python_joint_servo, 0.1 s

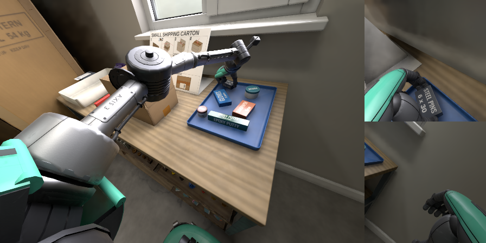R joints 51 62 -16 121 54 -72 28, 587 -271 131, 26 4 -96, 95 16 26, 61, tips 15 9 124, 21 85 125, 4 85 126, -12 85 122, -27 87 109. L joints 114 17 -114 46 71 -66 111, 800 215 32, 30 -18 -94, -42 -91 4, 55, tips 15 -12 124, 23 -82 125, 6 -82 125, -10 -40 59, -21 -40 53. Torso joints 122. Base. Head 34 31. Camera 203 51 374, 53 49 -70, 54 -82 -17
right.servo_j([0.893, 1.083, -0.286, 2.106, 0.943, -1.264, 0.485])
right.gripper.move(0.061)
right.move_thumb(0.015, 0.009, 0.124)
right.move_index(0.021, 0.085, 0.125)
right.move_middle(0.004, 0.085, 0.126)
right.move_ring(-0.012, 0.085, 0.122)
right.move_little(-0.027, 0.087, 0.109)
left.servo_j([1.993, 0.291, -1.993, 0.810, 1.239, -1.151, 1.937])
left.gripper.move(0.055)
left.move_thumb(0.015, -0.012, 0.124)
left.move_index(0.023, -0.082, 0.125)
left.move_middle(0.006, -0.082, 0.125)
left.move_ring(-0.010, -0.040, 0.059)
left.move_little(-0.021, -0.040, 0.053)
torso.move(0.122)
base.move(0.000, 0.000, 0.000)
head.move(0.602, 0.535)

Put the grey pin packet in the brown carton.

right.servo_j([0.894, 1.083, -0.286, 2.109, 0.943, -1.266, 0.487])
right.move_ring(-0.012, 0.084, 0.122)
left.servo_j([2.100, 0.360, -1.972, 0.898, 1.285, -1.203, 1.841])
left.gripper.move(0.040)
left.move_thumb(0.016, -0.030, 0.122)
left.move_index(0.023, -0.073, 0.125)
left.move_middle(0.006, -0.073, 0.123)
left.move_ring(-0.010, -0.041, 0.057)
left.move_little(-0.021, -0.040, 0.052)
